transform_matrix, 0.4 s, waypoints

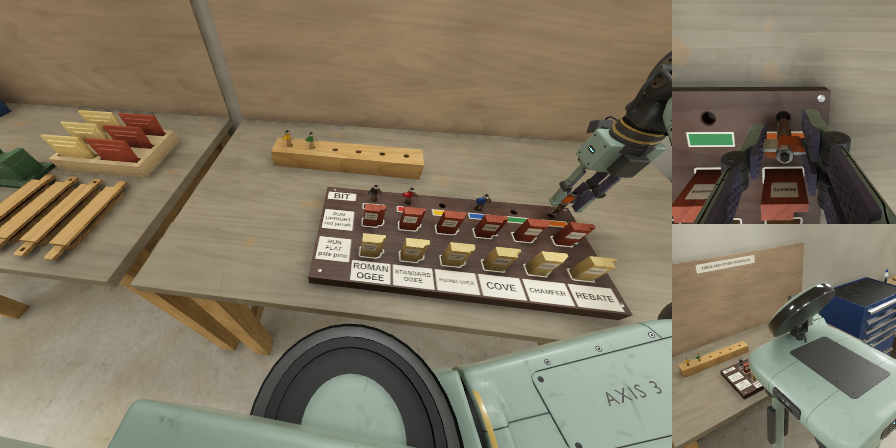R 677 -427 85, 1 -2 -100, 2 -100 2, 30. Base. Head 9 52. Camera 231 11 470, 61 9 -78, 15 -99 0
matrix: 1.000 0.017 0.012 0.677 0.017 -1.000 -0.017 -0.427 0.012 0.017 -1.000 0.085; gripper: 0.030
base: 0.000 0.000 0.000
head: 0.150 0.900

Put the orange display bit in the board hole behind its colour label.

matrix: 1.000 0.020 0.014 0.678 0.020 -1.000 -0.022 -0.426 0.014 0.022 -1.000 0.082; gripper: 0.000
